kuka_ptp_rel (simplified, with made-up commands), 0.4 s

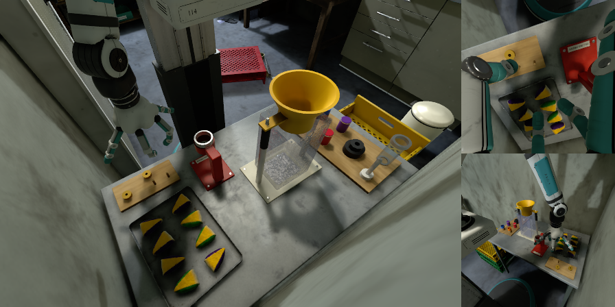R joints 47 37 118 5 27 -70, 369 -320 203, 1 4 -100, 95 32 2, 70, tips 0 -55 147, 110 -36 132, 22 30 146, -22 30 146, -113 -36 129. Torso joints 878. Camera 817 -334 673, -50 30 -81, 54 84 -3

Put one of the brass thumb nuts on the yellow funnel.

PTP_REL {A1 6.03, A2 11.19, A3 -6.27, A4 -3.37, A5 -5.73, A6 4.31}
GRIP(60.0)
SET_thumb({thumb_x 0.0, thumb_y 9.5, thumb_z 0.1})
SET_middle({middle_x -1.0, middle_y -1.2, middle_z -0.1})
SET_ring({ring_x 0.8, ring_y -1.1, ring_z -0.1})
